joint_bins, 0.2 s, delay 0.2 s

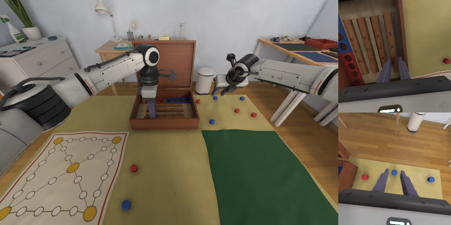R joints 96 33 -106 63 -100 51 37, 738 -266 47, 57 1 -82, 1 -100 0, 40. L joints 86 9 -78 57 83 -101 -42, 558 69 40, -8 0 -100, -100 -1 8, 22. Torso joints 216. Base. Head 0 42. Camera 154 0 432, 74 0 -67, 0 -100 0

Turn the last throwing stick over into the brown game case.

128 128 128 128 128 128 128 79 127 128 128 128 128 129 128 0 128 128 128 128 128 128
